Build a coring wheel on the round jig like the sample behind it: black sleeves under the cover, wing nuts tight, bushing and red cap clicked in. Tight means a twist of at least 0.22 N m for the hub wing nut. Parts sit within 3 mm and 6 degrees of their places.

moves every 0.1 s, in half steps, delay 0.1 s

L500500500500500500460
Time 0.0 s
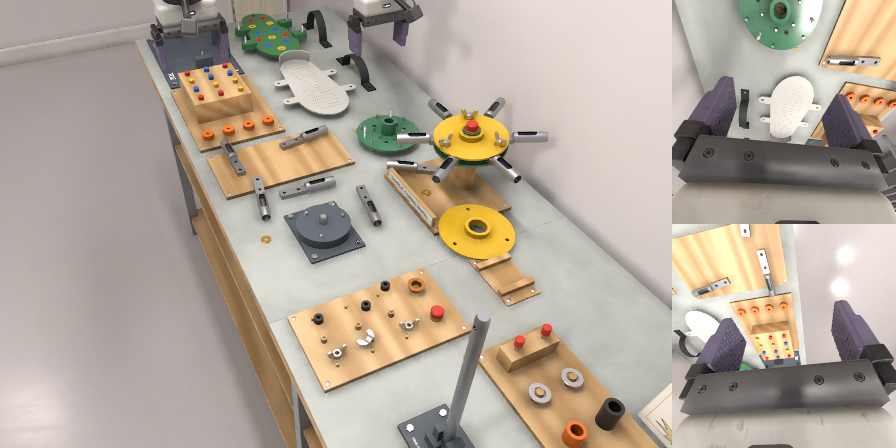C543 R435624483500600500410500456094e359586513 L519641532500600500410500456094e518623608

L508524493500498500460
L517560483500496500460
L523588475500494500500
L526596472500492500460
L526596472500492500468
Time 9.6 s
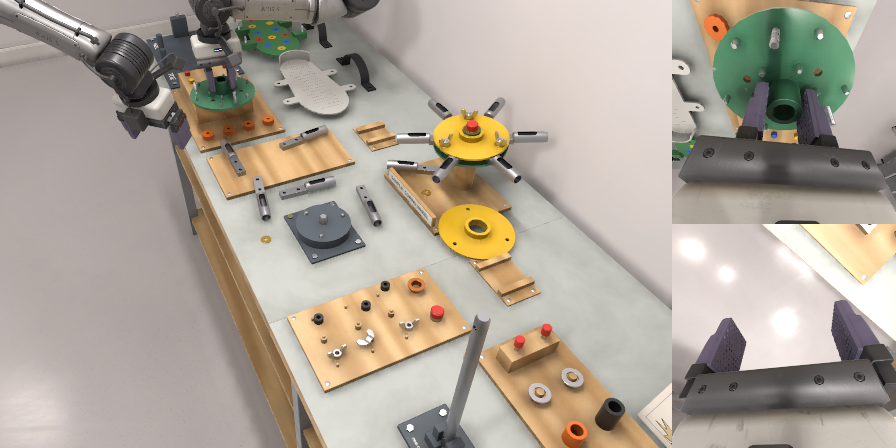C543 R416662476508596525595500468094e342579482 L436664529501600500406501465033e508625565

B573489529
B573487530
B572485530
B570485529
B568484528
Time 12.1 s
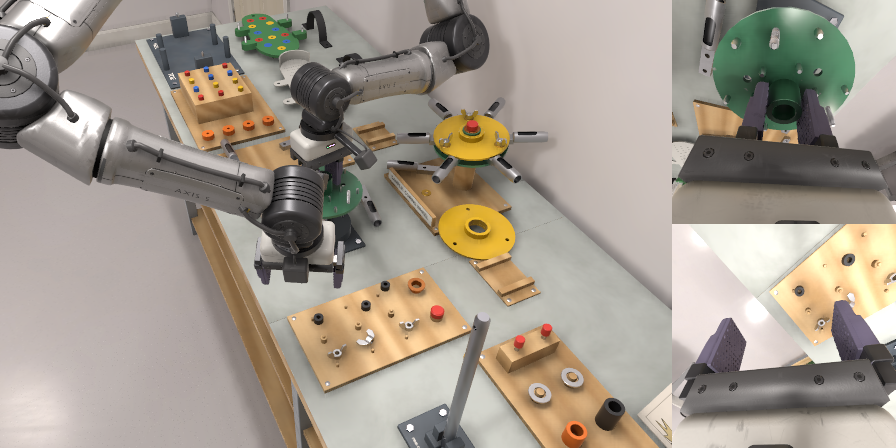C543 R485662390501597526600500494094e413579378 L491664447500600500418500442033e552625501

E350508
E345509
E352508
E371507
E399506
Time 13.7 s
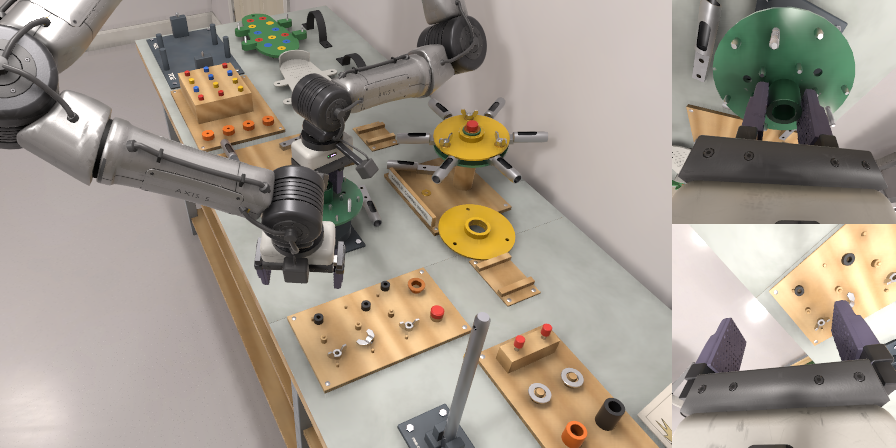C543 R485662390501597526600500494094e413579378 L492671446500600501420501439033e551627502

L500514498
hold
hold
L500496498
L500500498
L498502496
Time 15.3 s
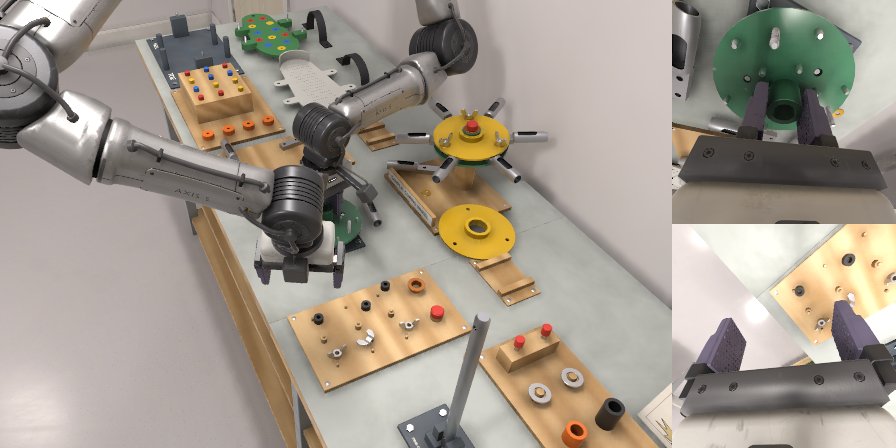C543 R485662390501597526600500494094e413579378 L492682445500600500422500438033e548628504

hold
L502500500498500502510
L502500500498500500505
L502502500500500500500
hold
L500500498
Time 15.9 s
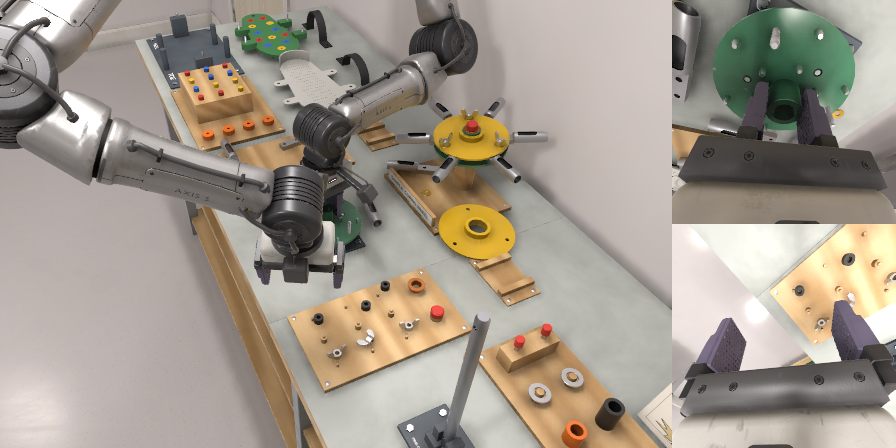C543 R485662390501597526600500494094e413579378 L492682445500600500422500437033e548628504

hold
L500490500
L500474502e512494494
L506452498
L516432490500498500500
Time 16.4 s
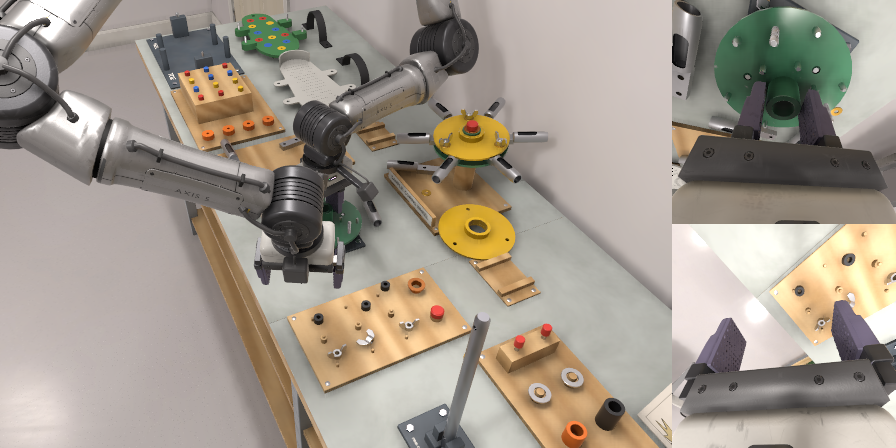C543 R485662390501597526600500494094e413579378 L492680445500600500422500437038e549628504

L536420473500492500540
L561418453500488500540
L581422441500484500540e543464467
L587424437500484500540
L587424437502482500540
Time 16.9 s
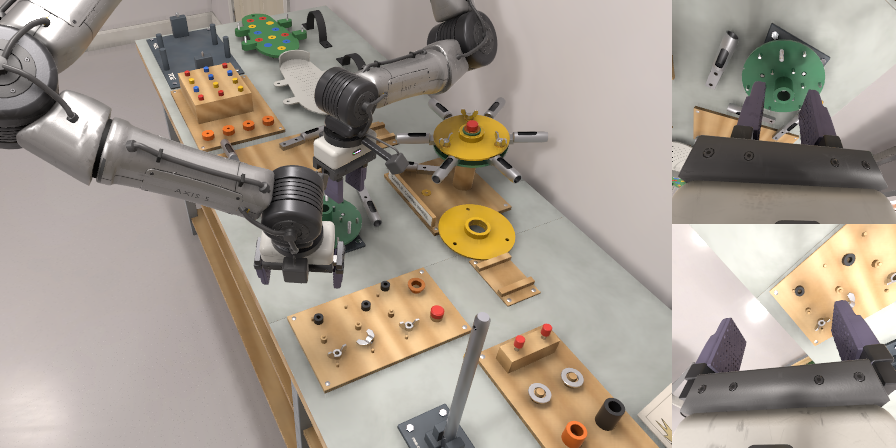C543 R485662390501597526600500494094e413579378 L503660437499600499427499432043e557622498

L585422437502482500540
L585422439500484500533e547442459
L587422439498484498500e563420453
R524508512496510502460 L589424437500482498500e563412455
R563524533486528504460 L585424437500482500500e547420459
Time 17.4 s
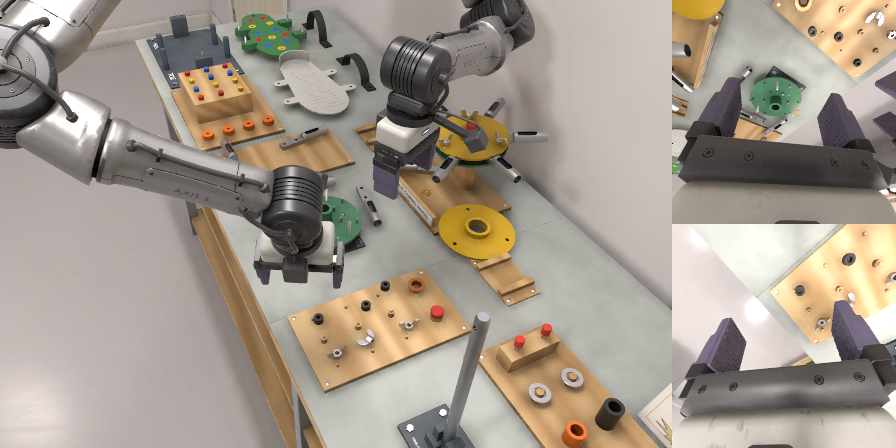C543 R485662390501597526600500494094e413579378 L526640420500600500438500421088e569608488

R593536553480540506460 L585424439500484500500e541416461
R605542560478546506500 L587422439500484500500e533418465
R607542556476548506460 L589420437500482500500e521424468
R603542556476548506460 L585422437500482500500
R581540547482538504460 L581426441500484498500
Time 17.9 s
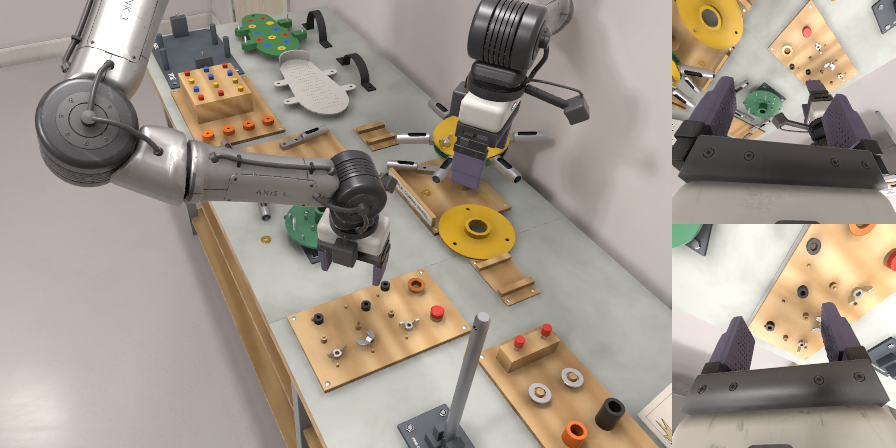C543 R507670402502600509592502461068e432596381 L548619404499600500451500413094e579587478

R546536527490522502465 L577430443498486500500
R516526508494510502500 L563442451498488500500
L543460465498492500500
L526478482500494498500
hold
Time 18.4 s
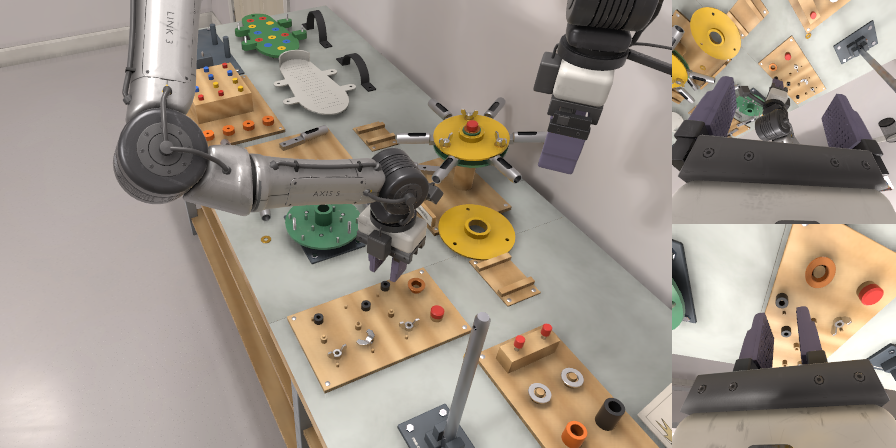C543 R519678408500600500583500444024e445606386 L566603391499600500462499407094e578571471

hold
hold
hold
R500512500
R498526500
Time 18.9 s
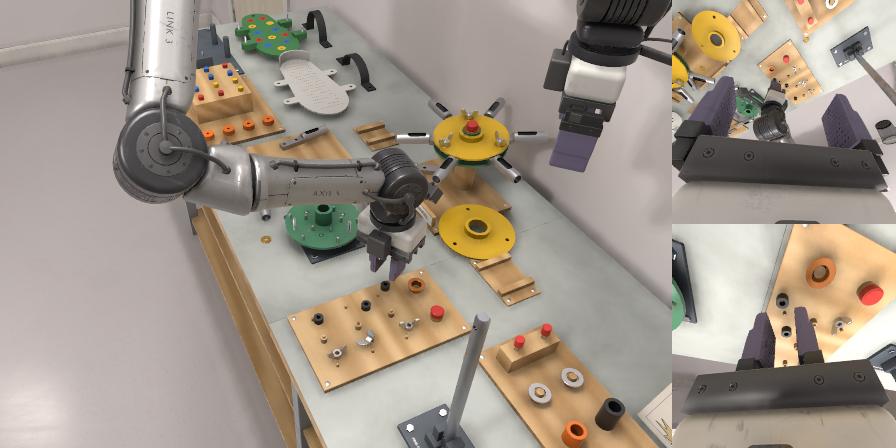C543 R519678408500600500583500444024e445606386 L568602390500600500464500407094e577570470

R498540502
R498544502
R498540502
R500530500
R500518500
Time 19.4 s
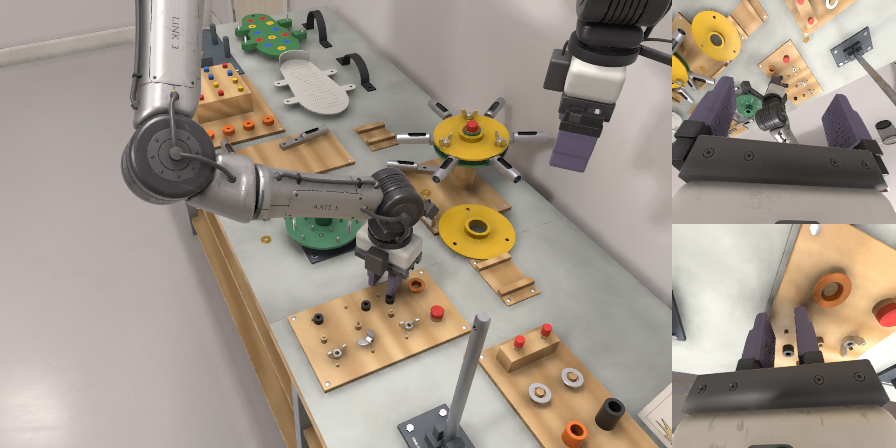C543 R519688409500600500583500444024e446609389 L568602390500600500464500407094e577570470

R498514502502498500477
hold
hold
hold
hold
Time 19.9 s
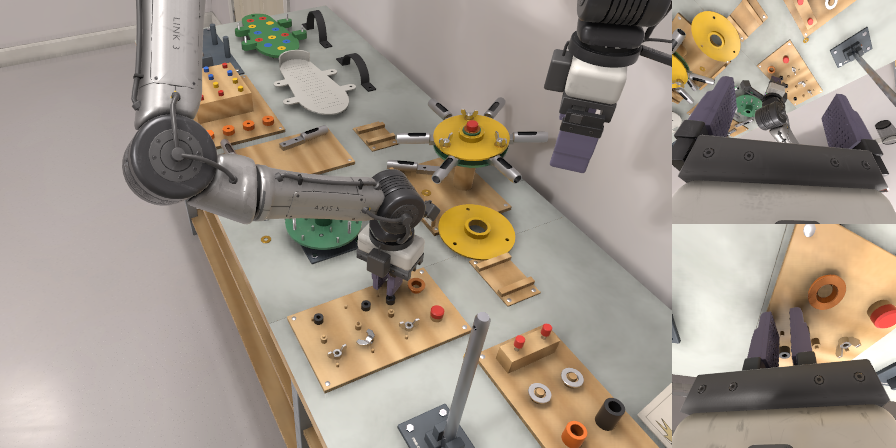C543 R520688408501600499583498445015e446610389 L568602390500600500464500407094e577570470

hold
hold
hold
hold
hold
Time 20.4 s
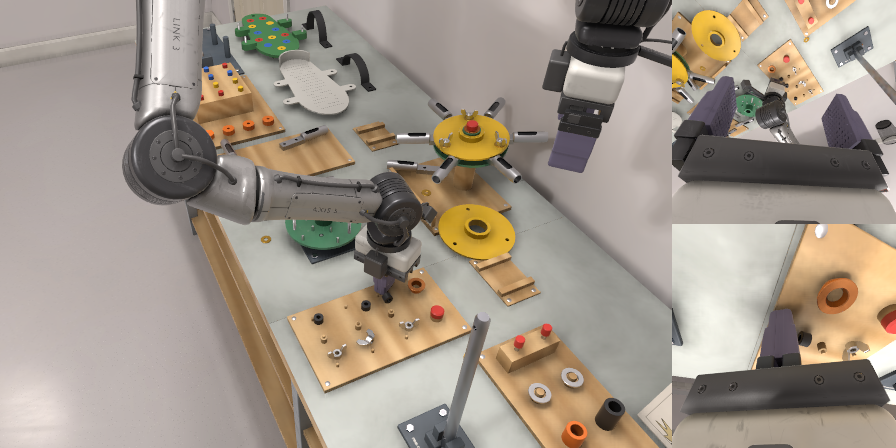C543 R519690409500600500583500445000e446610390 L568602390500600500464500407094e577570470

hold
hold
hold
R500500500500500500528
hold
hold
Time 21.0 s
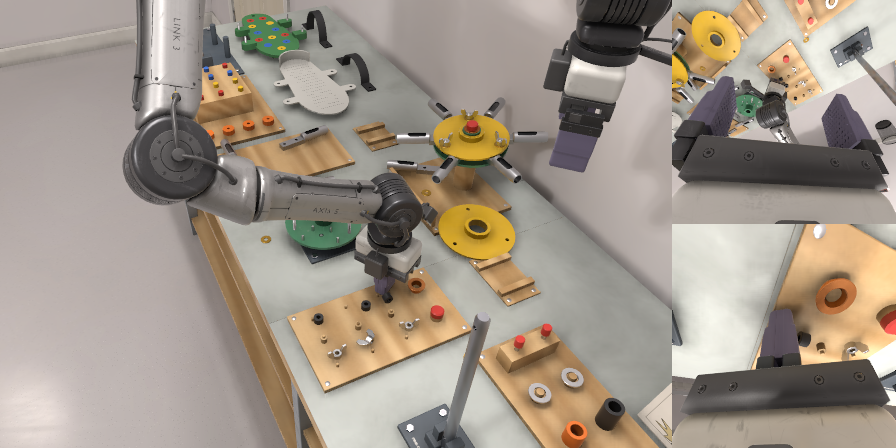C543 R519689409500600500583500445000e446610390 L568602390500600500464500407094e577570470

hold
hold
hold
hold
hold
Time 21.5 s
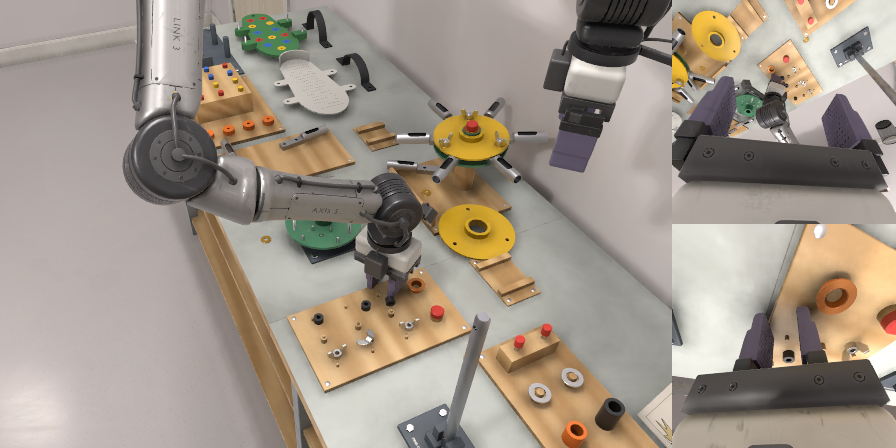C543 R519689409500600500583500445028e446610390 L568602390500600500464500407094e577570470

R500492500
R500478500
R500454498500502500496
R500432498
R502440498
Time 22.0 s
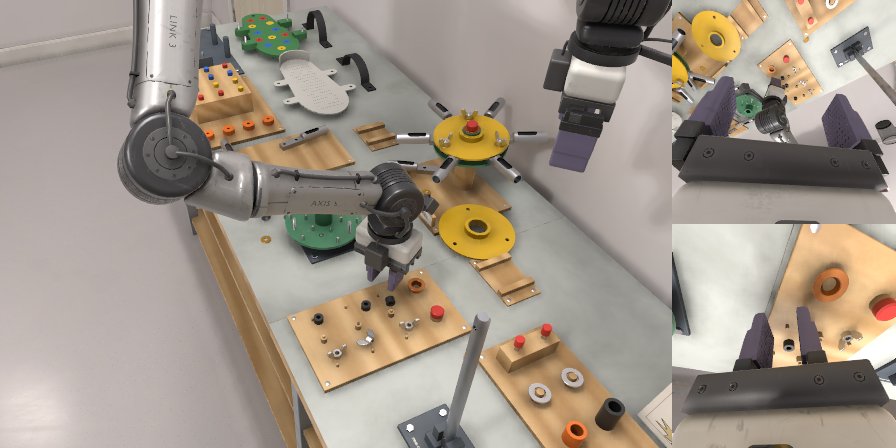C543 R518683409500600500583500444028e445608388 L568602390500600500464500407094e577570470

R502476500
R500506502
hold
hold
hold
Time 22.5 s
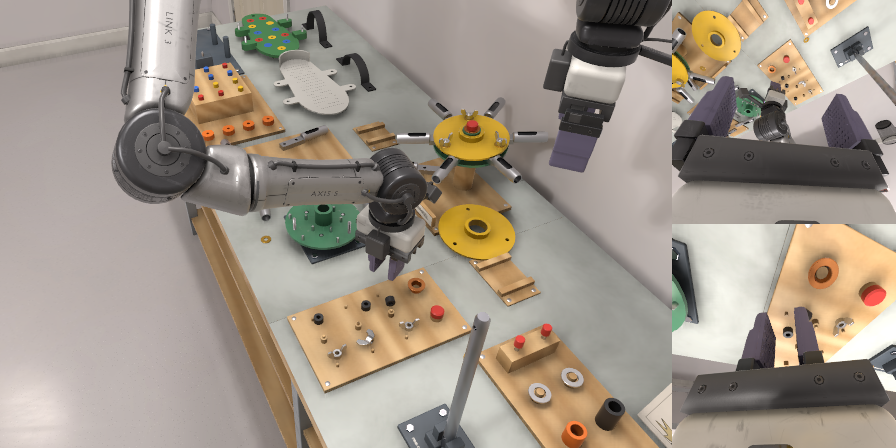C543 R519678409500600500583500444024e444606386 L568602390500600500464500407094e577570470

hold
hold
hold
R502496488516480498500
R506494478532460493500
R505490466540452491500
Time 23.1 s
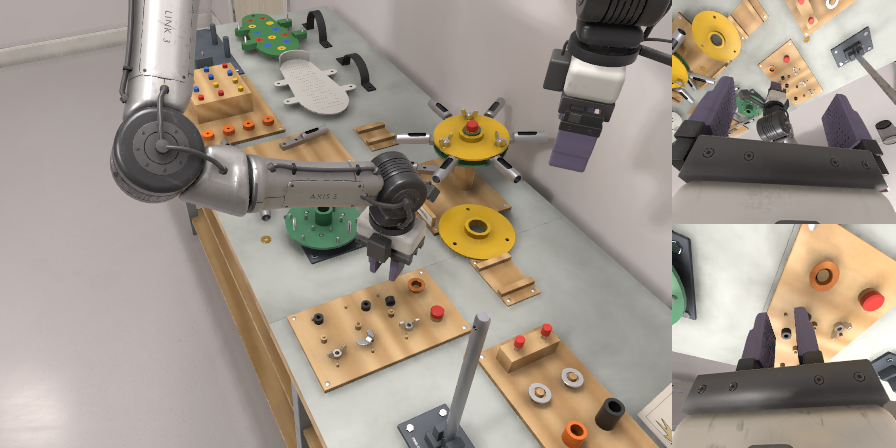C543 R519678408501600508588503452024e444605386 L568602390500600500464500407094e577570470

R505490468542452491500
R506492472542452491500
R506492472542450489500
R506492470542450489500
R504492472540454491500
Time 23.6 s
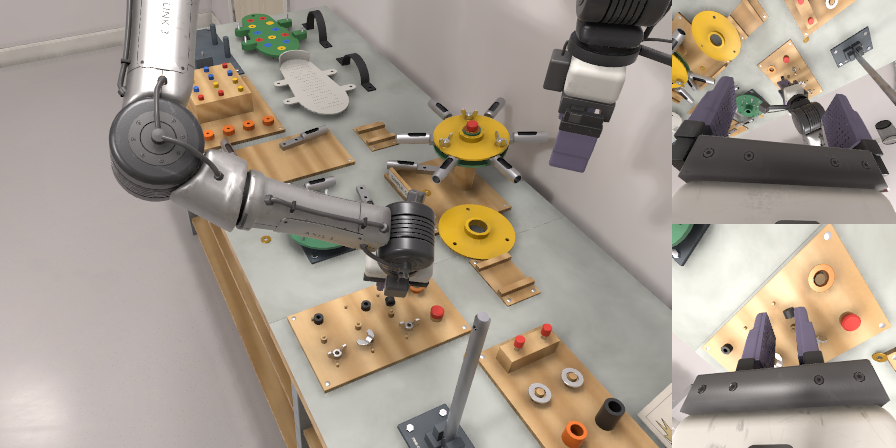C543 R520676399498590544600505495024e446601382 L568602390500600500464500407094e577570470

R502504484528470494500
R500516494512484498500
R498516500
R500508500500498500500
hold
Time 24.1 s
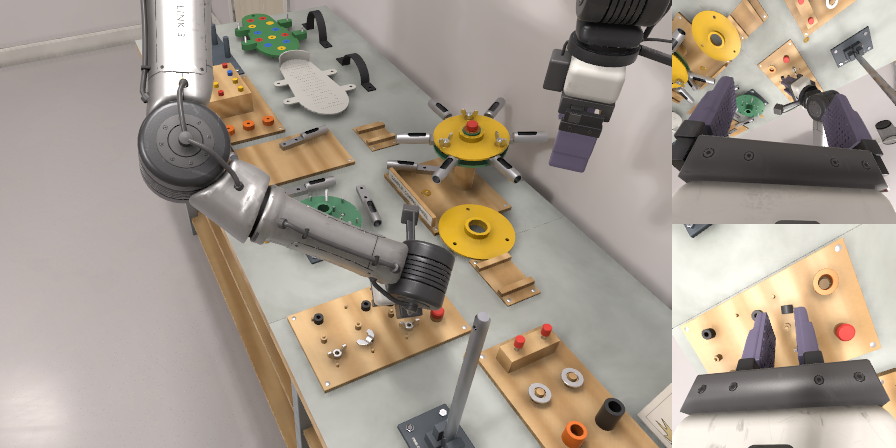C543 R521677396491582557599500515024e453603384 L568602390500600500464500407094e577570470

hold
R498510506
R498520514500502500500
R498530520
R498536524500502500500 L500500500
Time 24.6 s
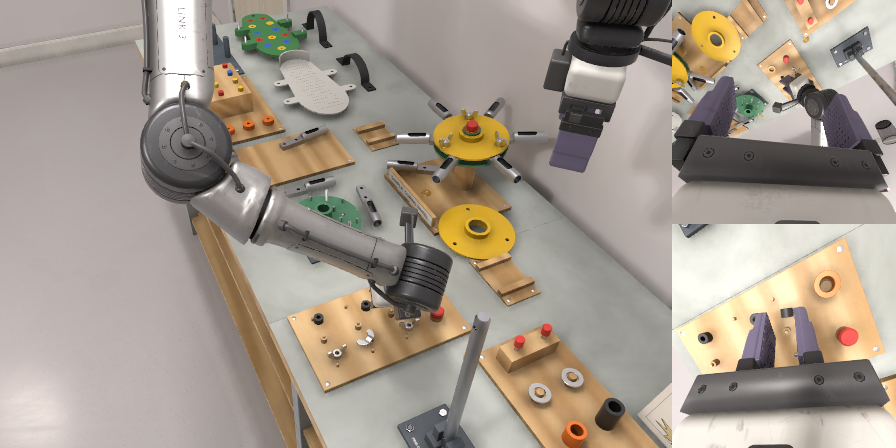C543 R520680398492582557599500514024e453604384 L568602390500600500464500407094e577570470

R498534522500502500500
R498526518498502500500
R498514508
hold
hold
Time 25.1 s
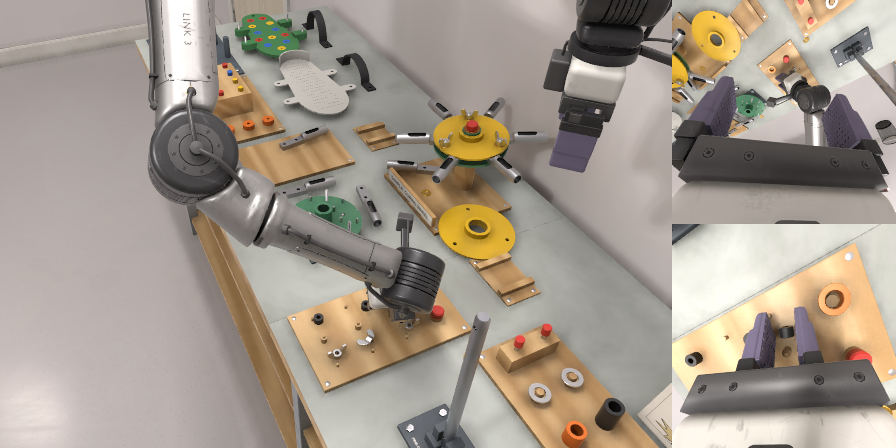C543 R520687402492582556599501513024e454607387 L568602390500600500464500407094e577570470

R502500500500500500476
hold
R500500500
hold
hold
hold
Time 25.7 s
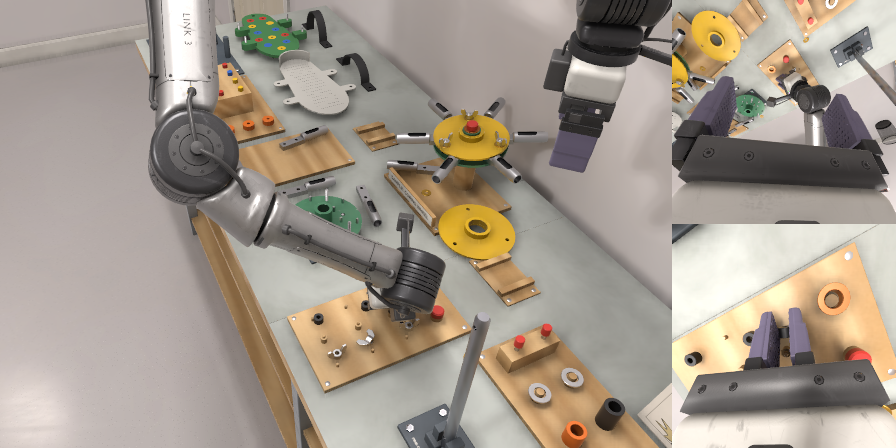C543 R520687402492582556599501513014e454607387 L568602390500600500464500407094e577570470

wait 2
R500464498492500498500
R498432498482502498500
R478424504468502497500
R452440519458500495500
R421466539452500493500
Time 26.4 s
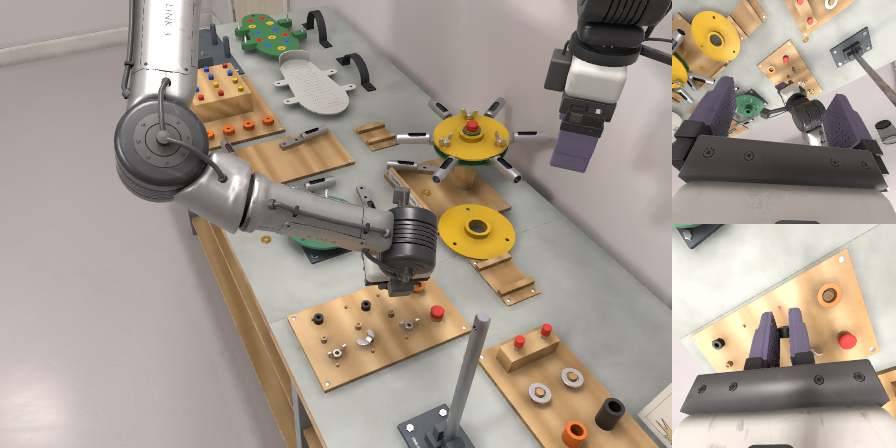C543 R517674403494591542599501512014e447601383 L568602390500600500464500407094e577570470

R399490552450502495500
R389502556450502495500
R393502558450500493500
R403500560450500493500
R419500567450500495500
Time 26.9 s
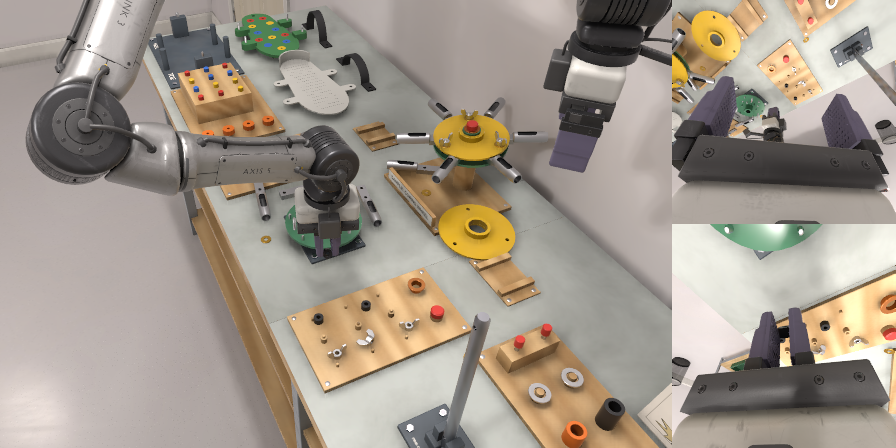C543 R494672414499600502599501512014e425596382 L568602390500600500464500407094e577570470

R453498579450502495500
R486498594450502493500
R514498606448502493500
R528496608450500495500
R525494582464500497500e559584587
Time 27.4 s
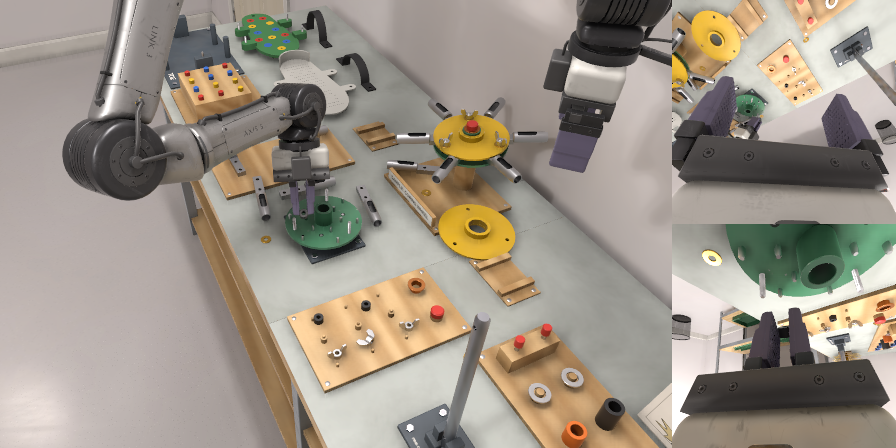C543 R484672439505589454599500510014e427614397 L568602390500600500464500407094e577570470

R519496552478500496500e499560588
R508498530486502498500e440548609
R502500528486502500500e436540611
R504500530486500500500e459528591
R510498528484498498500e481522572
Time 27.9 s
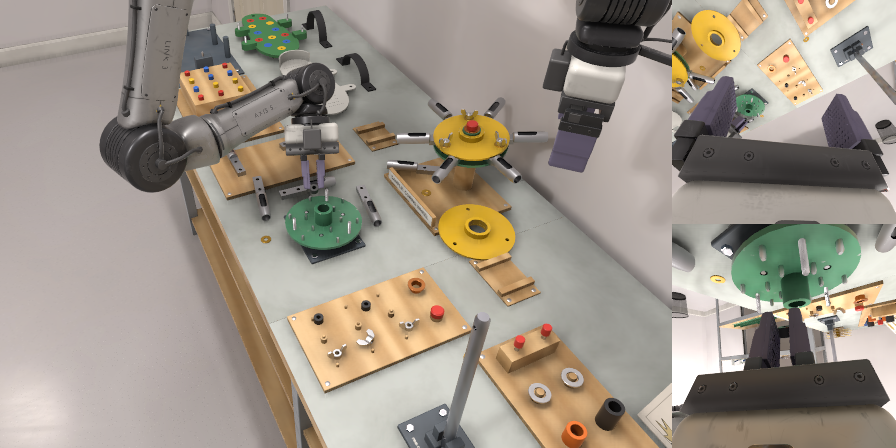C543 R487671452505579439600501509014e425631423 L567602390500600500464500407094e577570470

R510498526486500498500e487518568
R511502542480500498500e491520588
R517508570466500497500e502524624
R521516570462500495500e506518624
R514524528474500496500e497506578
